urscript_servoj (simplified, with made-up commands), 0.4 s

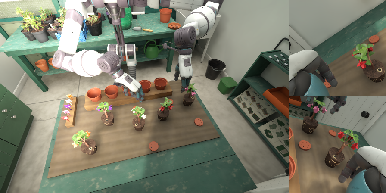R joints 61 14 -58 97 51 -75 3, 638 175 133, 0 -1 -100, 48 88 -1, 52, tips 21 7 153, 21 105 155, 8 55 93. L joints 77 80 -75 118 58 -68 58, 591 441 195, -9 -2 -100, -96 -25 9, 45, tips 22 -13 153, 22 -103 154, 9 -54 92. Torso joints 559. Base. Camera 1141 252 733, -64 -2 -76, -1 100 -1
right: servoj([1.0656, 0.2506, -1.0065, 1.6865, 0.8960, -1.3020, 0.0480])
right: rq_move(143)
right: set_thumb([0.021, 0.007, 0.153])
right: set_index([0.021, 0.105, 0.155])
right: set_middle([0.008, 0.055, 0.093])
left: servoj([1.3522, 1.4007, -1.3030, 2.0575, 1.0069, -1.1844, 1.0098])
left: rq_move(158)
left: set_thumb([0.022, -0.013, 0.153])
left: set_index([0.022, -0.103, 0.154])
left: set_middle([0.009, -0.054, 0.092])
set_torso([0.559])
set_base([0.000, 0.000, 0.0000])

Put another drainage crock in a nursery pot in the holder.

right: servoj([1.0439, 0.2372, -1.0307, 1.5494, 1.0262, -1.2005, -0.2448])
right: rq_move(153)
right: set_thumb([0.021, 0.011, 0.153])
right: set_index([0.022, 0.100, 0.155])
right: set_middle([0.008, 0.054, 0.093])
left: servoj([1.3103, 1.2415, -1.3077, 1.8528, 0.7850, -1.4112, 1.4943])
left: set_thumb([0.021, -0.013, 0.153])
left: set_middle([0.009, -0.054, 0.093])
set_base([0.000, 0.000, -0.0001])
